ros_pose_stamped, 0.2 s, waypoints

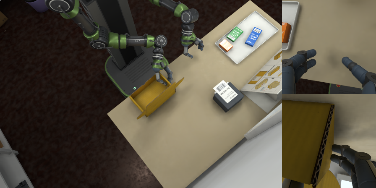R 480 -14 866, 77 -15 -62, -3 96 -27, 8, tips 0 -14 145, 12 14 146, -12 9 146. L 450 229 888, 47 13 -87, 4 -99 -13, 54, tips 0 36 145, 12 -35 147, -12 -35 147. Base. Camera 948 -308 2334, -33 8 -94, 61 78 -14
right_pose: {position: {x: 0.4797, y: -0.0137, z: 0.8659}, orientation: {x: -0.073, y: 0.896, z: -0.115, w: 0.422}}
right_gripper: {position: 0.0078}
right_thumb: {thumb_x: 0.0000, thumb_y: -0.0137, thumb_z: 0.1449}
right_index: {index_x: 0.0115, index_y: 0.0136, index_z: 0.1459}
right_middle: {middle_x: -0.0115, middle_y: 0.0088, middle_z: 0.1459}
left_pose: {position: {x: 0.4503, y: 0.2290, z: 0.8882}, orientation: {x: -0.968, y: -0.005, z: -0.243, w: 0.068}}
left_gripper: {position: 0.0542}
left_thumb: {thumb_x: 0.0000, thumb_y: 0.0363, thumb_z: 0.1453}
left_index: {index_x: 0.0115, index_y: -0.0350, index_z: 0.1467}
left_middle: {middle_x: -0.0115, middle_y: -0.0349, middle_z: 0.1465}
base: {forward: 0.0000, left: 0.0000, turn_left: 0.000}

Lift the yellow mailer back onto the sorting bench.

right_pose: {position: {x: 0.4796, y: -0.0144, z: 0.8651}, orientation: {x: -0.074, y: 0.897, z: -0.117, w: 0.421}}
right_gripper: {position: 0.0376}
right_thumb: {thumb_x: 0.0000, thumb_y: -0.0318, thumb_z: 0.1449}
right_index: {index_x: 0.0115, index_y: 0.0316, index_z: 0.1458}
right_middle: {middle_x: -0.0115, middle_y: 0.0298, middle_z: 0.1458}
left_pose: {position: {x: 0.4508, y: 0.2284, z: 0.8882}, orientation: {x: -0.966, y: -0.003, z: -0.248, w: 0.069}}
left_gripper: {position: 0.0545}
left_thumb: {thumb_x: 0.0000, thumb_y: 0.0366, thumb_z: 0.1453}
left_index: {index_x: 0.0115, index_y: -0.0350, index_z: 0.1468}
left_middle: {middle_x: -0.0115, middle_y: -0.0353, middle_z: 0.1466}
base: {forward: 0.0002, left: 0.0000, turn_left: 0.000}
